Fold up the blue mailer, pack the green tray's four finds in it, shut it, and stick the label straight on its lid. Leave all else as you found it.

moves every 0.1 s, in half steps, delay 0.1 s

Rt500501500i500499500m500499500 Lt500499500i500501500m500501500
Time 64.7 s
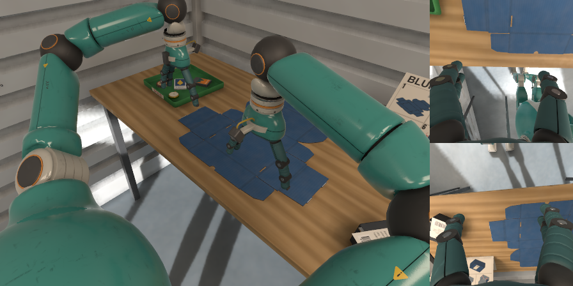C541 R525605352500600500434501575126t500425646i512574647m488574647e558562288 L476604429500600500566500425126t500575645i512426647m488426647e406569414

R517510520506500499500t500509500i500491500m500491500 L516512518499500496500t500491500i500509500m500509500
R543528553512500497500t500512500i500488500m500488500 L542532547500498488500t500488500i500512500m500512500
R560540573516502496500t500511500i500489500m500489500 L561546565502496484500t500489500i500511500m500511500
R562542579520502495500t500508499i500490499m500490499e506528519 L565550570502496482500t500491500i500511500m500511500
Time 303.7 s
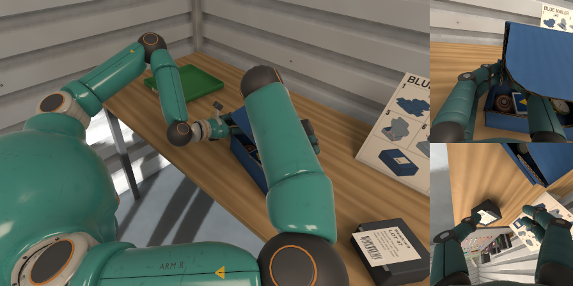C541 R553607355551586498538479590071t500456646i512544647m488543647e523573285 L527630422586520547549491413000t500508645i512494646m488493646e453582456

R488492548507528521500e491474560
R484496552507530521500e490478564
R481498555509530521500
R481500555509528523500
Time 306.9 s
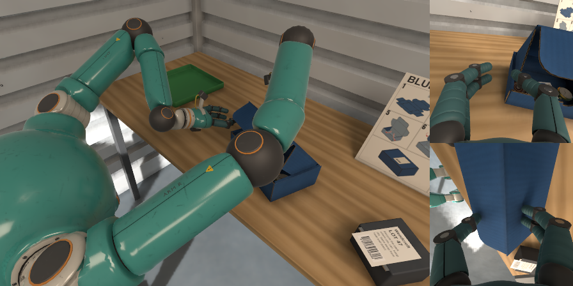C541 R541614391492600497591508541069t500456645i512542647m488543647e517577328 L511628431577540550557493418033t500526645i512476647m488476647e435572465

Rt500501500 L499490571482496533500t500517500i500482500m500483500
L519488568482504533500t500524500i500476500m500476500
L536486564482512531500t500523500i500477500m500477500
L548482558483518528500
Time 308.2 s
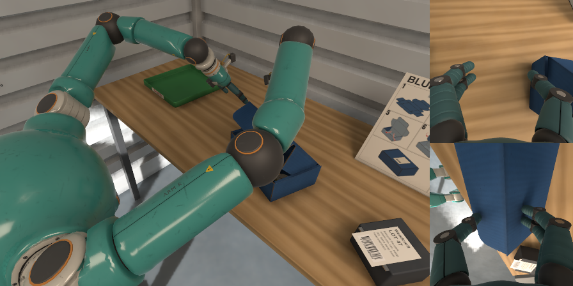C541 R541614391492600497591508541069t500456645i512542647m488543647e517576328 L521623456555578529550497414092t500555646i512446647m488446647e420571470

hold
hold
Rt500501500 L506500501500502502500
L543500509495508509500e534492486
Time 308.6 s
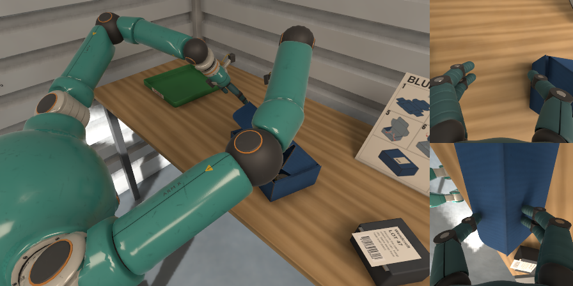C541 R541614392492600497591508541069t500456645i512542647m488543647e516576328 L521623456555578529550498413092t500555646i512446647m488446647e420571470

L585500517488514518500
L599498518486514520500
L595500514488514520500
L590502497488514518500
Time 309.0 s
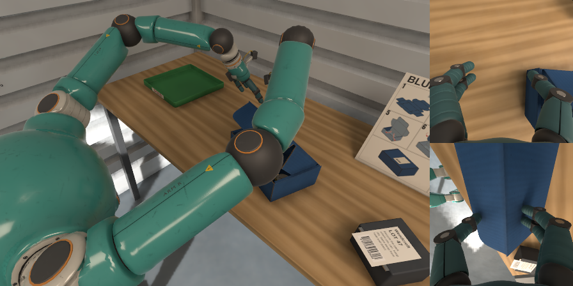C541 R541614392492600497591508541069t500457645i512542647m488543647e516576328 L540623459546587517541496409092t500555646i512446647m488446647e439572462

L588508475490514515500
L578514450491512511500
L561520428495508509500
L550522415497504506500
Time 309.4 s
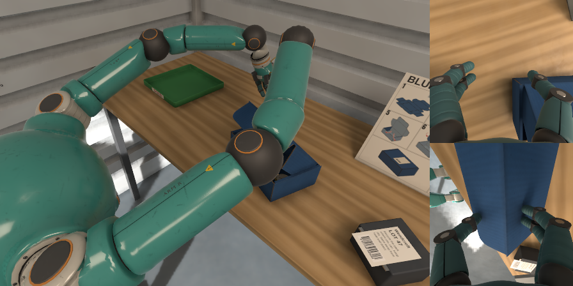C541 R541614392492600497591508541069t500457645i512542647m488543647e516576328 L557627448537593506533493406092t500555646i512446647m488446647e460578447

L545522412497504504500
L543524412497504504500
L543526410497504506500
L527530426497504504500
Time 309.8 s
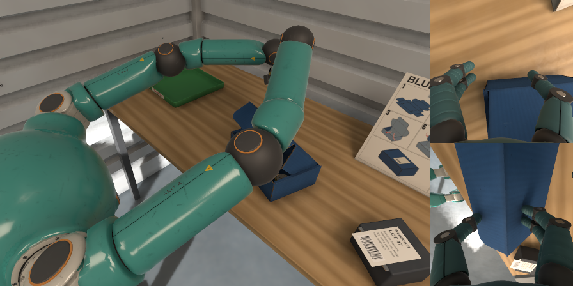C541 R541614392492600497591508541069t500457645i512542647m488543647e516576328 L566632428533594502530492405092t500555646i512446647m488446647e472584430

L505536457
L488536483500500500500
L481536490
L485528492e487494524
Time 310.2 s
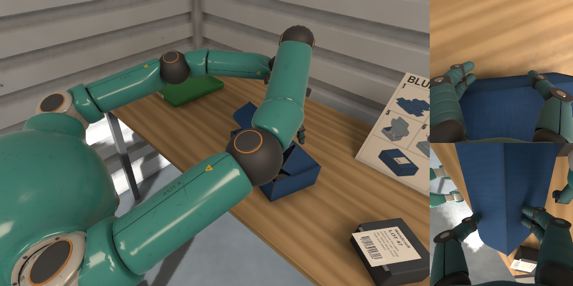C541 R541614392492600497591508541069t500457645i512542647m488543647e516576328 L565640421532595501530491405092t500555646i512446647m488446647e472586432

hold
hold
hold
R500504498503498494500i500499500
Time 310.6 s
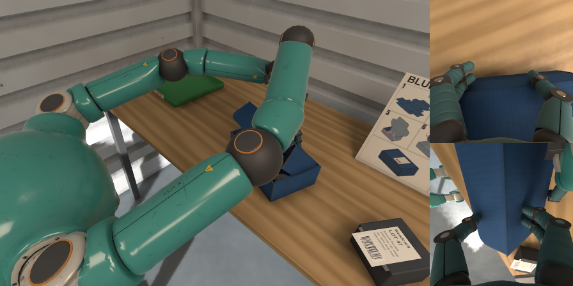C541 R541614392492600497591508541069t500457645i512542647m488543647e516576328 L564641421532595501530491405093t500556646i512446647m488446647e471585433

R500508498506498485500t500506500i500495500m500496500
R499510496508500483500
R498510496508500483500t500506500i500495500m500495500
R496512497508500483500t500506499i500495499m500495499
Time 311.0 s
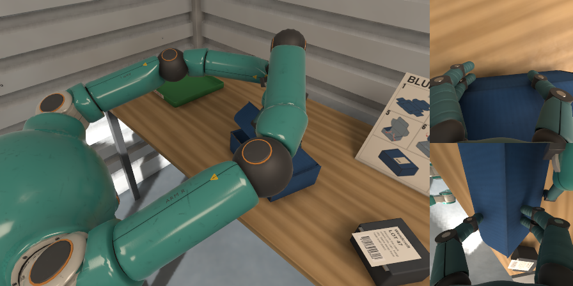C541 R541615391504600502591495542063t500460646i512540647m488541647e520576321 L564641421532595501530491405093t500556646i512446647m488446647e471585433

R493514495508500483500i500494499m500494499
R493516495508500485500t500505499
R494516497508500485500t500505500i500494500m500494500
R496514499508500483500 Lt500499499
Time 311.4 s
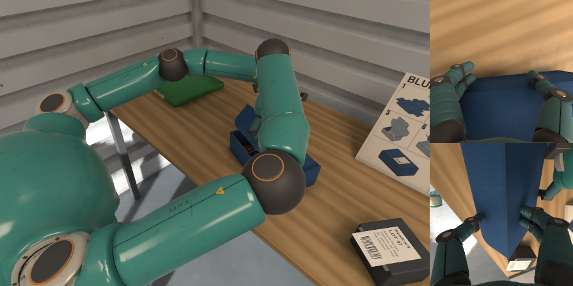C541 R540618391517598508589481541058t500463645i512538646m488538646e522576313 L564642421532595501530491405093t500556646i512446647m488446647e471585433

R498512498508500483500
R500510498506500483500
R502510500506502483500t500505500i500495500m500495500
R502510500508502483500i500495500e502496482 Lt500501500
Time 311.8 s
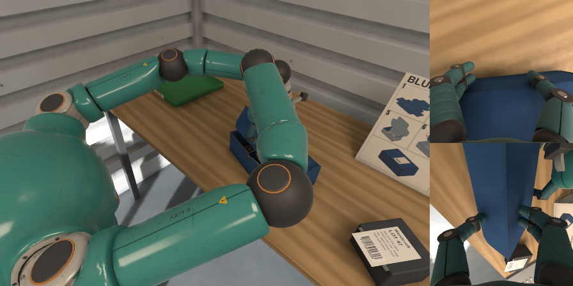C541 R540620391530594514586467539054t500465645i512535646m488536647e523576309 L564642421532595501530491405091t500554645i512446647m488446647e471585433

R502512500508500483500t500506499m500495499e502496482
R502512500508500483500i500495499m500495499e502498486 L500500500
R504510499508500483500
R502512500508500485500t500505500i500495500m500496500
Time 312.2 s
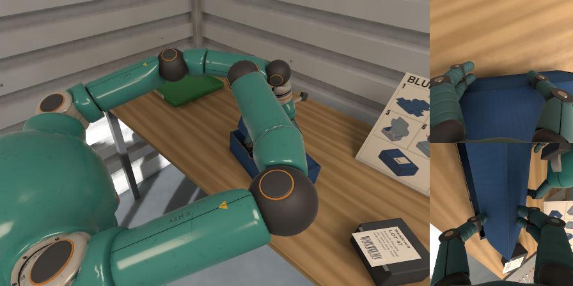C541 R540622391542588520580453537048t500468645i512532646m488533646e524576305 L564642421532595501530491405092t500555645i512446647m488446647e471585433

R500514498506502485500 Lt500501501
R498518496505502489500t500504500i500496500m500496500
R496522497501500494500i500495500m500496500
R493524495t500504499 Lm500500499
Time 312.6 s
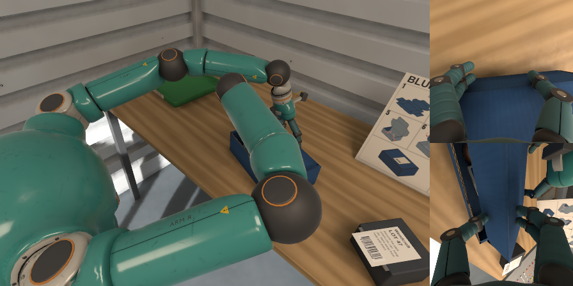C541 R539624390550584523576445535045t500469645i512531646m488531646e524577304 L564641421532595501530491405093t500556646i512446647m488446647e471585433

R491524495498500502500
R493524495499502506500i500497500
R493524495495502509500t500503500i500498500m500498500
R489524493492500515500t500501500i500499500m500499500
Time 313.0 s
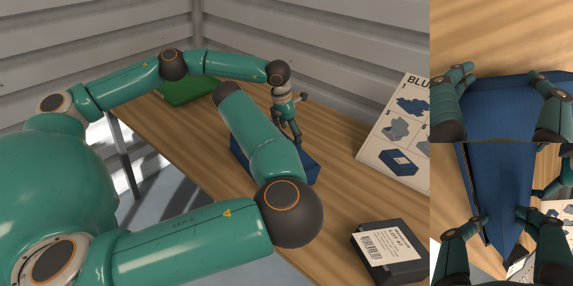C541 R537629389548585522578448535044t500469645i512530646m488531646e525578304 L564641421532595501530491405093t500556646i512446647m488446646e471585433

R483524492489500524500t500499500i500501500m500501500
R485522492487500528500t500497500i500502500m500502500 Lt500499500m500499501
R489520495486500530500t500495500i500503500m500503500
R492520497485500528500t500495500i500503500m500503500e500508514 Lm500500501
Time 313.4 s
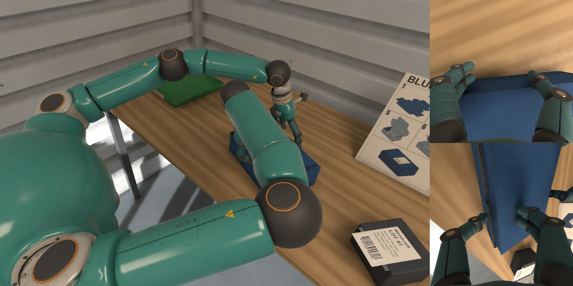C541 R534633388531594514586466539050t500467645i512534647m488535647e526581306 L564642421532595501530491405093t500556646i512446647m488445646e471585433

R492520497489500526500t500494500i500504500m500504500
R496518499494500515500
R498518500497500506500i500502500
R500516500
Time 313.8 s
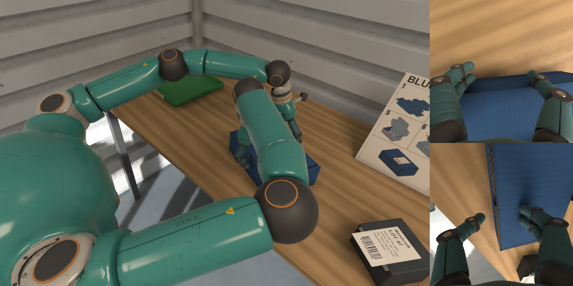C541 R532636387520598510589478540061t500462645i512539646m488540646e526582307 L564641421532595501530491405092t500555646i512446647m488446647e471585433

R502516500
Ri500499500
hold
R502508500t500504500i500496500m500496500 L502494502t500496500i500503500m500503500
R504472498498500502500i500489501m500488501 L509458505t500488500i500511500m500511500
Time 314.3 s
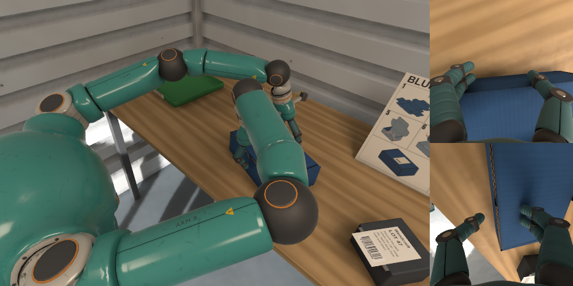C541 R532636387521597510589477540061t500462645i512539646m488540646e526582307 L564641421532595501530491405092t500555646i512446647m488446647e471585433

R507434489500500500500t500505500 L511420507496500499500m500511500
R519426461503504490500t500505500i500495500m500495500 L496414502483500496500i500511500m500511500
R532446431505508479500t500505500i500496500m500496500e497468428 L480432501471498496500t500496500i500511500m500512500
R538466419507510475500t500505500e497476410 L474454501465496494500t500497500i500512500m500512500
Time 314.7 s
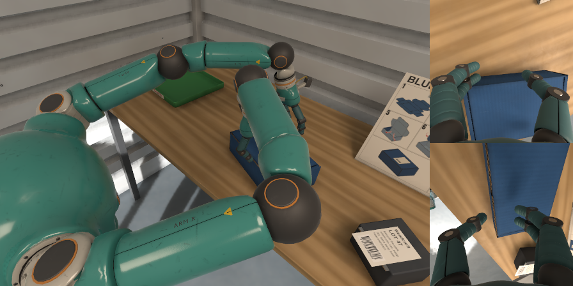C541 R535625381526596510588472538046t500467645i512530647m488531647e525576299 L564626421534594493530483406070t500544646i512457647m488457647e469580434

R542476414509510473500t500504499i500495499m500495499e494488406 L470470500463498495500t500495500i500512500m500512500
R543482412508510471500t500502500i500499500m500498500e490496405 L467480498463498495500t500491500i500512500m500512500
R543484412508510471500e486502407 L467480498463498495500t500489500i500513500m500512500
R543490410508510471500e482508406 L467480496463498495500t500488500i500506500m500506500
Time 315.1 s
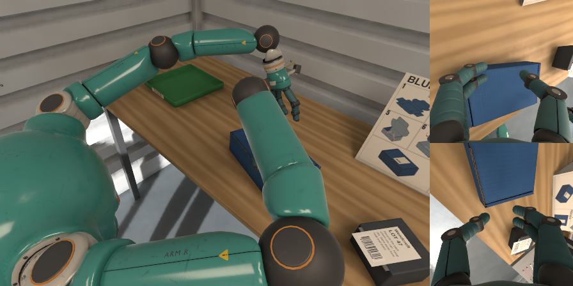C541 R545619362547587514583452529039t500471645i512527646m488527646e523575278 L558619421538587469531457415049t500537646i512471647m488471647e460580448

R545498410508510471500e476512406 L467480496463498495500t500487500i500506500m500506500
R545508412506512471500 L467482498463496495500t500495499i500505499m500505499
R543514412506512471500 L469482498465496494500t500487495i500513496m500513496
R543518412509510473500 L482488498479500497500t500496499i500503499m500502499
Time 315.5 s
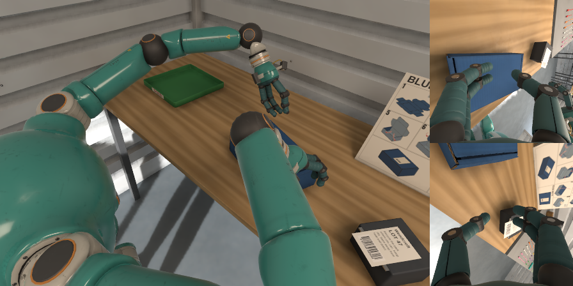C541 R555619343566574514571433519039t500471645i512528647m488528647e517579257 L550615420543574448530434431029t500525645i512479647m488479647e450585459

R545520412509510473500 Lt500490498i500505499m500505499
R545522410508510471500 Lt500502502i500494502m500494502
R540520418509510473500 L502502500500500500500t500503502
R524510451504506483500
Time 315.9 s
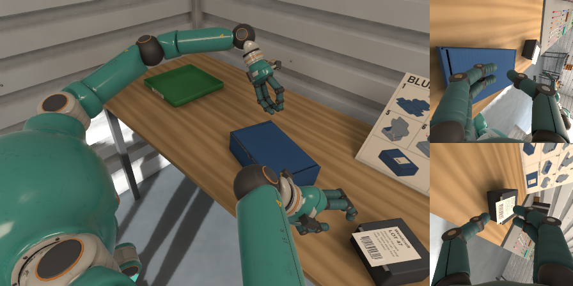C541 R565623323581557513556418510039t500471645i512528647m488528647e507585240 L549613419543570444529430435019t500519644i512483646m488482646e450585460

R508504483
hold
R500500502500500500500
hold
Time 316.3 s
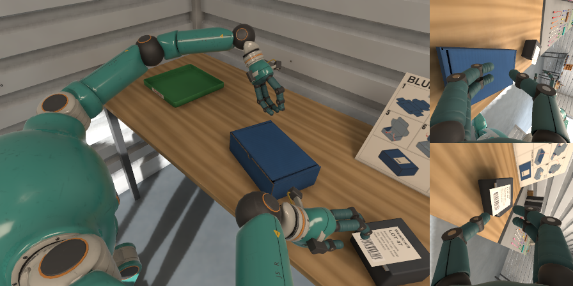C541 R567624319584553513552415508039t500471645i512528647m488528647e505585239 L549613419543570444529430435026t500522646i512479647m488479647e450585460

R500500500
hold
L502502498
hold
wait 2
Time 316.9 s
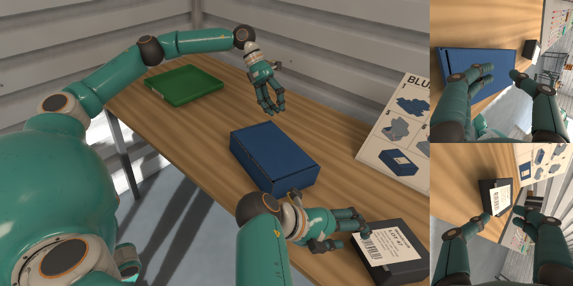C541 R567624319584553512552415508039t500471645i512528647m488528647e505585238 L549614419543570444529430435026t500522646i512479647m488479647e450585460

R510526503t500502500i500498500m500498500
R521552503500502500500t500505499i500496499m500495499
R525562505t500504500i500495500m500495500
R527554505t500504500i500495500m500495500e516508514
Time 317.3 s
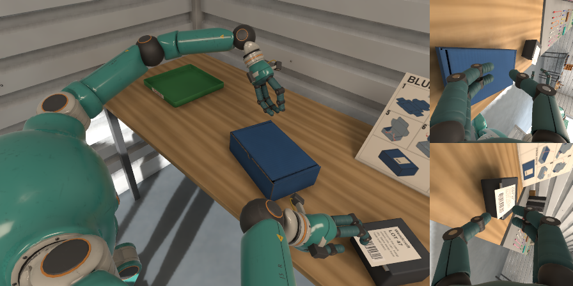C541 R571632320584553512553415508032t500475645i512525646m488524646e508588241 L549614419543570444529430435026t500522646i512479647m488479647e450585460

R531534504t500500501i500500501m500499500
R535512506t500505499i500497499m500496499
R535506506t500501500i500499500m500499500
R533502504t500505499i500495499m500496499
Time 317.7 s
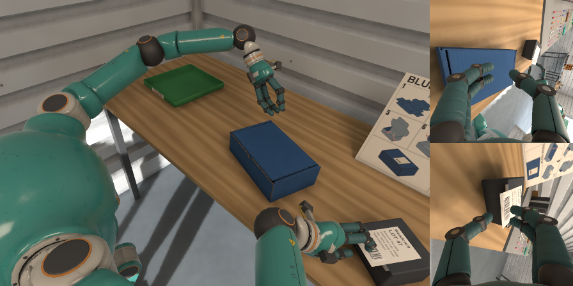C541 R578637321584553512553415508026t500478645i512522646m488521646e511589244 L549614419543570444529430435026t500522646i512479647m488479647e450585460

R520500501t500501500i500499500m500499500
R506500501t500505499i500496499m500497499
Rt500498501i500501501m500502501
Rt500502501i500497501m500498501
R500500500t500503501i500497501m500497501
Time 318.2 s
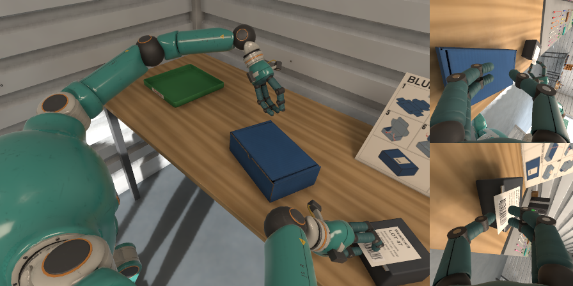C541 R580637321584553512553415508022t500480645i512520646m488520646e511589244 L549614419543570444529430435026t500522646i512479647m488479647e450585460

Ri500495500m500496500
Rt500505500i500494500m500495500
Rt500505500i500494500m500495500
Rt500505500i500495500m500495500
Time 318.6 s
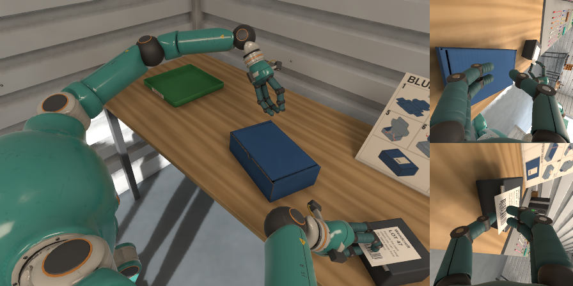C541 R580637321584553512553415508015t500484645i512515647m488516647e511589244 L549614419543570444529430435026t500522646i512479647m488479647e450585460

Rt500505500i500494500m500495500
Rt500505500i500494500m500495500
Rt500505500i500494500m500495500
Rt500505500i500495500m500495500
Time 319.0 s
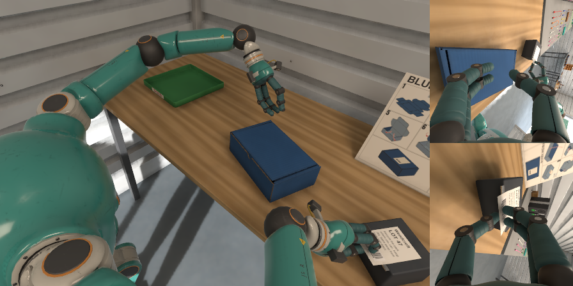C541 R580637321584553512553415508003t500490645i512509647m488510647e511589244 L549614419543570444529430435026t500522646i512479647m488479647e450585460

Rt500501500i500498499m500499500
Rt500505497i500495497m500497498
Rt500509496i500492496m500494497
Rt500511494i500490495m500492496
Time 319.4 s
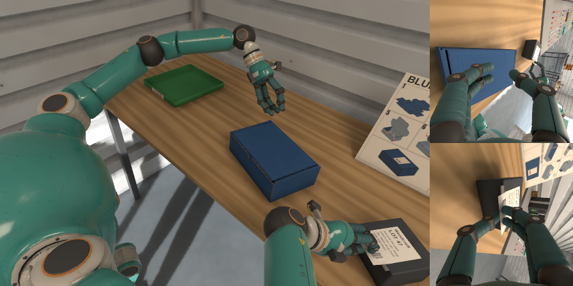C541 R580637321584553512552415508000t500491646i512508647m488508647e511589244 L549614419543570444529430435026t500522646i512479647m488479647e450585460

Rt500510495
Rt500510495i500490496
Rm500492497
hold
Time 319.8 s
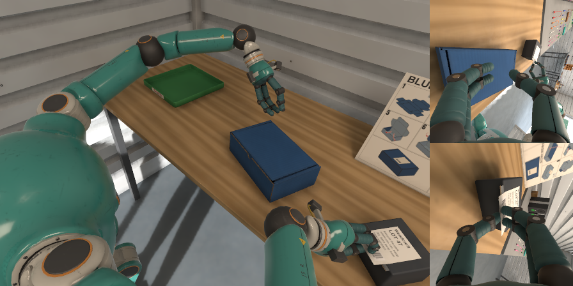C541 R581637321584553512552415508000t500493645i512507647m488508646e511589244 L549614419543570444529430435026t500522646i512479647m488479647e450585460

hold
hold
hold
hold
R498484498
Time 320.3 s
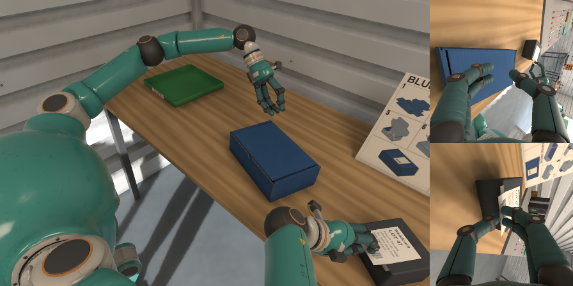C541 R581637321584553512552415508000t500493645i512507647m488507646e511589244 L549614419543570444529430435026t500522646i512479647m488479647e450585460

R494464497
R487450496
R485444494 L498498500
R485442492
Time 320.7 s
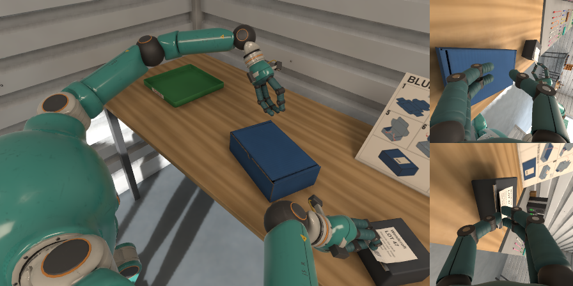C541 R579630320584553512553415508000t500494644i512506647m488507646e509587242 L549614419543570444529430435026t500522646i512479647m488479647e450585460

R479438493
R474438501
R470444518500498500500
R466466553500494500500
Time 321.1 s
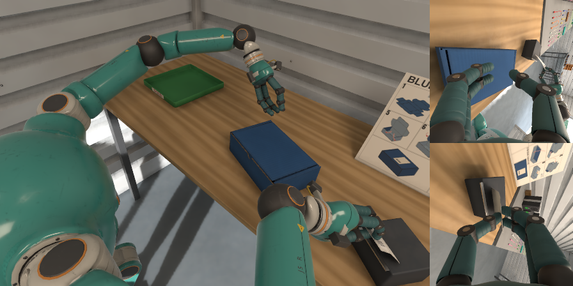C541 R574617320584553512553415508000t500494644i512506647m488507646e507584241 L549613419543570444529430435026t500522646i512479647m488479647e450585460

R464488583500490500500e539486555
R464498595500490500500e545484569
R464500597500490500500e544484575
R464500597500490500500
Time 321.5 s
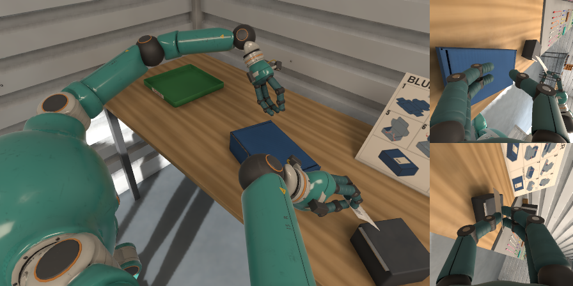C541 R566613338583553518552415511000t500494644i512506647m488507646e516581255 L549614419543570444529430435026t500522646i512479647m488479647e450585460

R464500597500490500500
R466500595500488500500
R464500595500488500500
R464498595500490500500e519490588 L500500500
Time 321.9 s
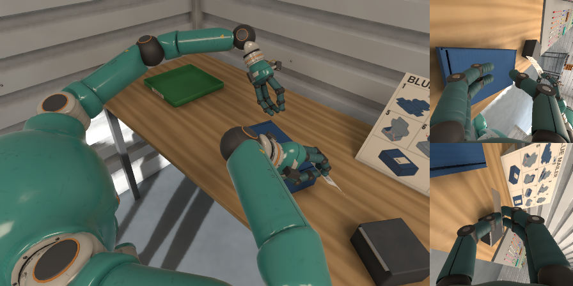C541 R558613359581553524551415515000t500494644i512506647m488507646e523580274 L549614419543570444529430435026t500522646i512479647m488479647e450585460

R464498597500490500500e513488589
R464498597502488500500e507492590
R464500595502488500500e503498588
R464500595500488500500e499500587
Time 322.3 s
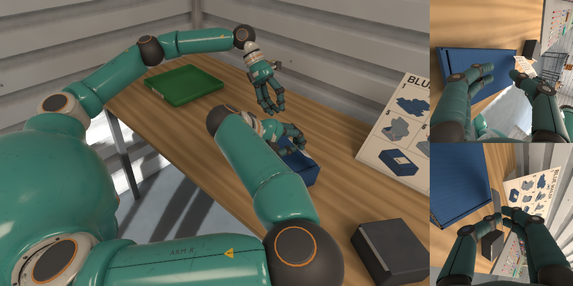C541 R550613381579553531550415519000t500494644i512506647m488507646e525578294 L549613419543570444529430435026t500522646i512479647m488479647e450585460

R467500589500490500500e494500581
R479498555
R492500517
Rt500507496m500492496
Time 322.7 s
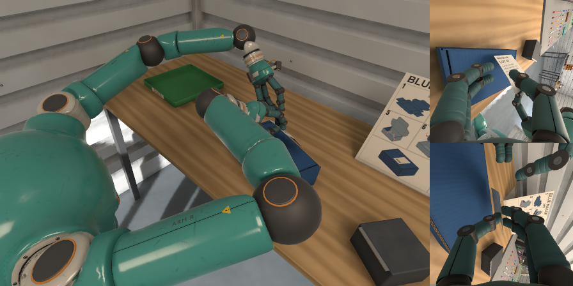C541 R545613396577553535549415522000t500494644i512506647m488507646e524578305 L549614419543570444529430435026t500522646i512479647m488479647e450585460

R500500498500498500500
hold
hold
R500516500 L508510485
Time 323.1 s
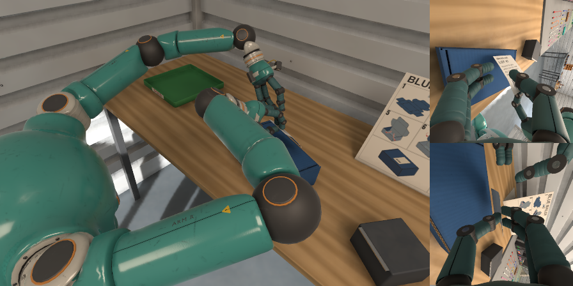C541 R544613396577553536548415522000t500493644i512506646m488506646e524578305 L549614419543570444529430435026t500522646i512479647m488479647e450585460

R500530498 L518522469
R496536497 L523528463
R491532495 L522526467
R485530494 L520524465
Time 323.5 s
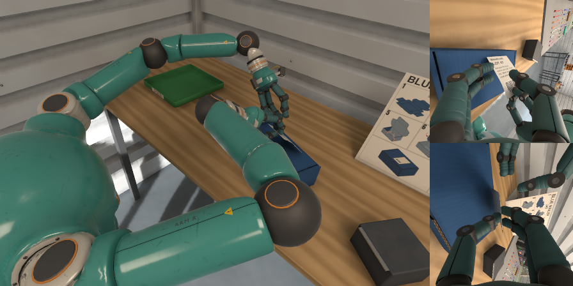C541 R544619395577553536548415522000t500493644i512506646m488506646e526581305 L553618413543570444529430435026t500522646i512479647m488479647e454588457

R481530492 L520526465
R481530492e502506504 L520526465e520504479
R485530492 L520528465
R487530494 L518526465
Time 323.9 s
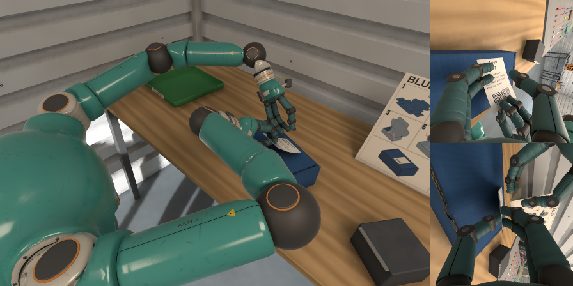C541 R540625394577553536548415522000t500493644i512506646m488506646e526584306 L557624405543570444529430435026t500522646i512479647m488479647e459589453

R489532493 L514528468
R494520497 L507526479
Rt500506498i500494498m500495498 L501524492
R500500500499500504500t500502499i500498499m500498499 L498524500
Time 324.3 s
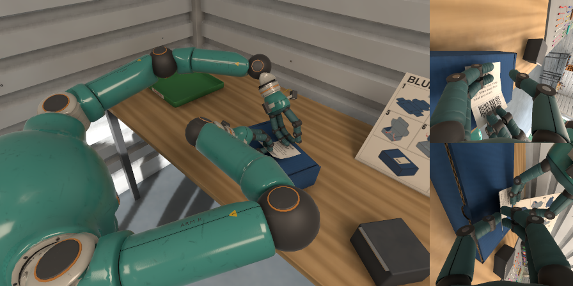C541 R538631393577553536548415522000t500493644i512506646m488506646e527586307 L560630400543570444529430435026t500522646i512479647m488479647e461592451

R502498502497500508500t500499500i500501500m500501500 L498524500
R502496502495500511500t500498500i500502500m500502500 L500522498
R504496501495500511500t500497500i500503500m500503500 L501520496m500494502
R506498501495500509500t500496500i500505500m500505500 Lm500492502
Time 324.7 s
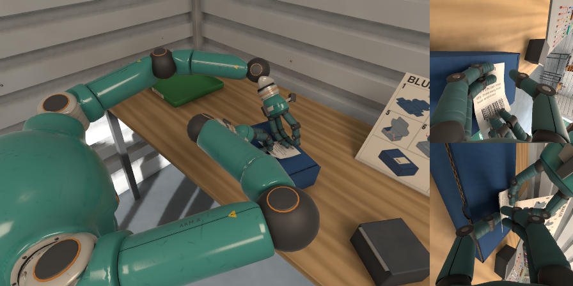C541 R538630393574558534553419524000t500491644i512507647m488508646e527585306 L559631400544570444529430435023t500522646i512480647m488485645e461592451

R506498503495500509500t500485500i500514500m500513500 Lm500490503
R506498503495500511500t500482501i500514500m500512501 Li500498500m500489503
R506496503495500511500t500482500m500510501 L501518496498500500500m500488503
R506496503495498509500t500488500 Lm500487503
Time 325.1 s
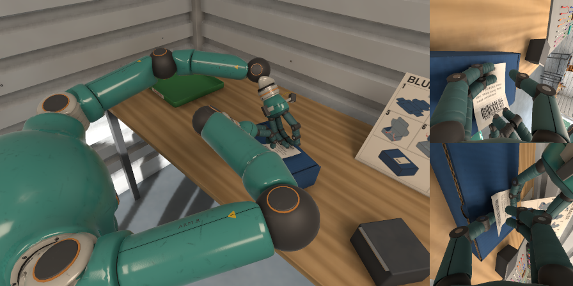C541 R539630393569565532559424527025t500477645i512519647m488519646e526585306 L559631400544571444530430435023t500522646i512480646m488484645e461592451

R506496503497500510500i500502500e498488496 Lm500486503
R506498501495500511500 Lm500485503
R504498501495500509500t500497501 Li500498501m500485503
R496500499497500506500t500499501 Lm500484503
